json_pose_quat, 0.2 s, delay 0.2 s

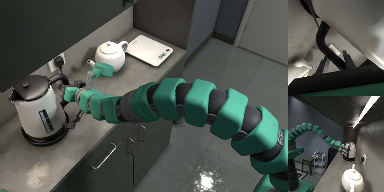R 901 71 146, 95 -16 -26, 28 81 52, 42. Camera 267 493 882, 36 -56 -74, -82 -57 3
{"arm": {"position": [0.901, 0.071, 0.146], "rotation": [0.595, 0.284, 0.742, 0.121], "gripper": 0.042}}

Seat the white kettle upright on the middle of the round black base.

{"arm": {"position": [0.900, 0.071, 0.132], "rotation": [0.592, 0.296, 0.737, 0.138], "gripper": 0.034}}
